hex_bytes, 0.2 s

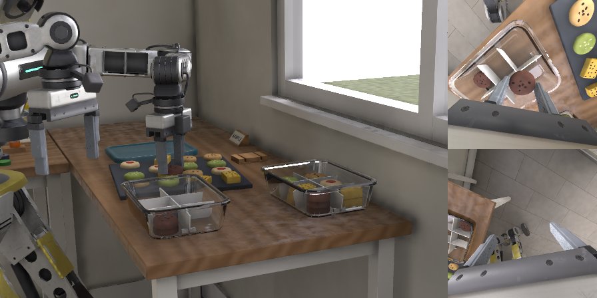R -264 268 1116, 1 100 0, -50 0 -86, 110. L -126 376 1482, 0 100 0, 50 0 87, 52. Base. Camera 1268, -1 22 97, 100 3 0

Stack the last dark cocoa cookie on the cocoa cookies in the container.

8008008008008008000007295C57FF8008008008AD800800800
